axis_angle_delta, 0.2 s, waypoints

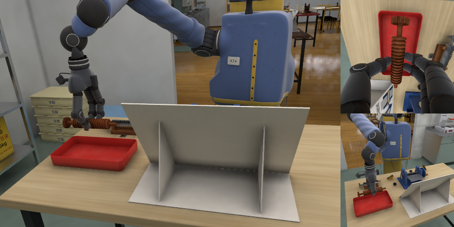R 958 -319 139, 1 1 -100, -98 -20 -1, 27, tips 0 -25 175, 15 25 177, -15 25 177. Camera 1589 312 492, -82 -43 -38, -44 89 -7

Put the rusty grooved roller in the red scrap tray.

position: 0.1 -0.1 -3.6; rotation: -0.55 -0.84 -0.02 0.5; gripper: 1.2; thumb: 0.0 2.3 -1.0; index: 0.0 -1.9 -0.7; middle: 0.0 -1.9 -0.7
